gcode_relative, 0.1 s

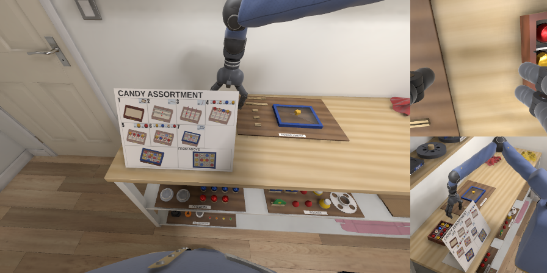R 764 -24 97, 0 2 -100, 14 99 2, 98, tips 0 -64 177, 15 56 178, -15 57 178. Base. Camera 135 6 554, 66 8 -75, 11 -99 0

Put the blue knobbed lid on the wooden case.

G91 G1 X2.7 Y-25.3 Z-0.5 A-0.3 B-0.1 C-0.5 S80.5
M100 (thumb) 0.0 3.0 0.0
M100 (index) 0.0 -3.3 0.0
M100 (middle) 0.0 -3.2 0.0
